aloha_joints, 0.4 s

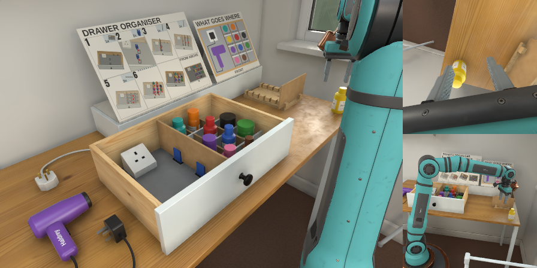R joints 38 7 93 1 79 -8, 589 -410 161, 0 1 -100, 51 86 1, 56. Base. Camera -120 281 500, 82 -22 -53, -29 -96 -4
[0.664, 0.125, 1.631, 0.012, 1.385, -0.133, 0.51, 0.000, 0.000, 0.000]

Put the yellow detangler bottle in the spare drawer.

[0.717, 0.255, 1.505, 0.003, 1.378, -0.150, 0.51, 0.000, 0.000, 0.000]
